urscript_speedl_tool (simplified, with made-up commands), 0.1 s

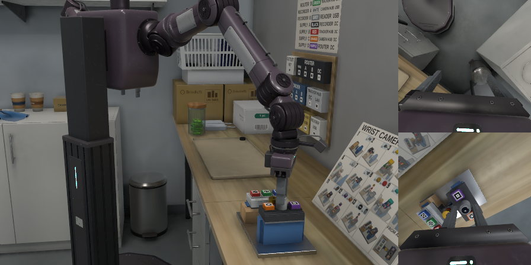R 211 402 948, 0 100 1, -33 1 -94, 36. L -355 309 2067, 0 100 0, -74 0 68, 110. Base. Camera 1284, 0 24 97, 100 0 0

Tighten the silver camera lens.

right: speedl(in_tool([-0.005, 0.001, -0.001, 0.00, 0.00, 0.00]), a=5)
right: rq_move(171)
left: speedl(in_tool([0.000, 0.000, 0.000, 0.00, 0.00, 0.00]), a=5)
left: rq_move(0)
set_base([0.000, 0.000, 0.00])
